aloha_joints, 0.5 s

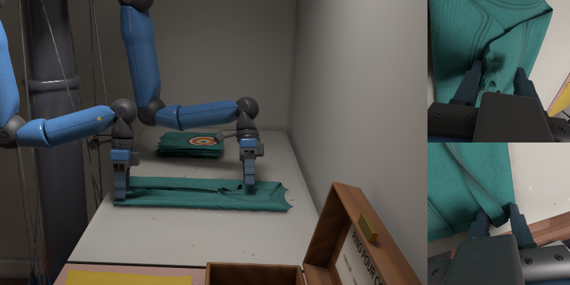R joints -56 -1 108 -15 -108 0, 314 34 29, 19 -15 -97, 76 -60 24, 34. L joints 35 1 103 29 -91 21, 475 362 40, 44 -28 -85, 67 -53 52, 50. Torso joints 687. Base. Camera 1401 -462 580, -76 57 -32, 59 81 2
[0.613, 0.021, 1.796, 0.502, -1.581, 0.372, 0.53, -0.978, -0.022, 1.894, -0.258, -1.885, -0.001, 0.36, 0.687, 0.000, 0.000, 0.000]

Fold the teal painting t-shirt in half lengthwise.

[0.602, 0.026, 1.798, 0.501, -1.582, 0.385, 0.53, -0.969, -0.023, 1.897, -0.259, -1.885, -0.011, 0.36, 0.687, 0.000, 0.000, 0.000]
